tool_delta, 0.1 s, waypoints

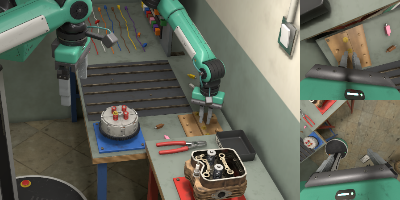R -141 636 978, 0 100 0, -20 0 -98, 110. L 261 1081 1480, 0 100 -1, -95 0 30, 16. Base. Camera 1138, 3 56 83, 100 -5 0

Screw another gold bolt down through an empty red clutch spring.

R501501500500500500500 L500500509 B500499500
